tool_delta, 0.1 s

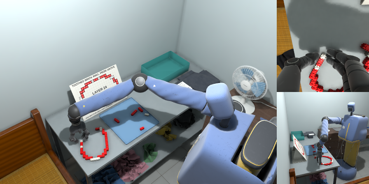R -361 1509 1081, 3 100 1, 83 -3 56, 23, tips 0 -23 177, 15 22 178, -15 22 178. Base. Camera 2320, 2 69 72, 100 -3 0

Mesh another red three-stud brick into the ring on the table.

R500503484500500501499t500500500i500500500m500500500 B500500500
